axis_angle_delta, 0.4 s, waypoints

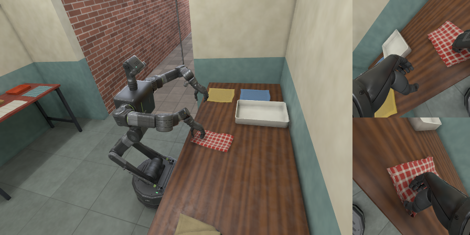R 448 11 21, -8 -16 -98, 94 31 -13, 43, tips 15 18 124, 21 75 125, 4 76 125, -13 77 122, -28 78 109. L 439 230 203, -8 4 -100, -99 9 8, 43, tips 15 -18 124, 21 -76 126, 4 -76 126, -13 -76 122, -28 -78 109. Base. Camera 763 -1027 986, -33 75 -58, 94 31 -13

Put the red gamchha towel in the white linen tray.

right position: -0.1 0.0 -0.1; rotation: -0.33 0.93 0.18 0.3; gripper: 4.2; thumb: 0.0 0.1 0.0; index: 0.1 -0.1 0.0; middle: 0.0 0.0 0.0; ring: 0.0 -0.1 0.0; little: 0.0 0.0 0.0
left position: 0.0 0.0 0.0; rotation: -0.03 1.00 0.08 0.1; gripper: 4.3; thumb: 0.0 0.0 0.0; index: 0.0 0.1 0.0; middle: 0.0 0.1 0.0; ring: 0.0 0.0 0.0; little: 0.0 0.1 0.0
base: -1.0 -0.2 0.0
